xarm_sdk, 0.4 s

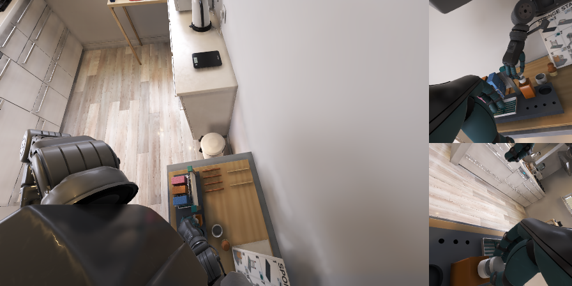R 74 41 166, 28 10 -95, -35 94 -1, 23, tips 14 27 124, 24 64 126, 6 65 125, -10 42 57. L -150 163 243, 19 -9 -98, -97 11 -20, 52, tips 15 -13 125, 23 -81 126, 7 -80 125, -10 -40 66. Base. Camera 197 45 887, 25 30 -92, 77 -64 0
right.set_servo_cartesian([73.6, 41.0, 165.7, -179.6, 17.5, -159.7])
right.set_gripper_position(201)
right.move_thumb(14.0, 26.6, 124.4)
right.move_index(24.0, 64.2, 125.6)
right.move_middle(6.2, 64.6, 125.0)
right.move_ring(-10.0, 42.0, 56.6)
left.set_servo_cartesian([-149.8, 163.1, 243.4, -168.6, -3.7, -97.2])
left.set_gripper_position(460)
left.move_thumb(14.8, -13.4, 124.6)
left.move_index(23.4, -80.5, 125.6)
left.move_middle(6.6, -80.3, 125.1)
left.move_ring(-9.8, -40.2, 66.0)
base.move(0.0, 0.0, 0.0)

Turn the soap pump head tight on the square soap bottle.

right.set_servo_cartesian([74.6, 42.0, 165.4, -179.4, 17.6, -166.6])
right.set_gripper_position(292)
right.move_thumb(13.5, 20.4, 124.5)
right.move_index(23.4, 69.7, 125.6)
right.move_middle(6.3, 70.4, 125.0)
right.move_ring(-9.9, 41.2, 57.1)
left.set_servo_cartesian([-149.7, 163.3, 243.3, -168.6, -3.7, -97.2])
left.set_gripper_position(463)
left.move_middle(6.5, -79.6, 124.7)
left.move_ring(-9.8, -40.2, 65.8)
base.move(0.1, 0.1, 0.0)
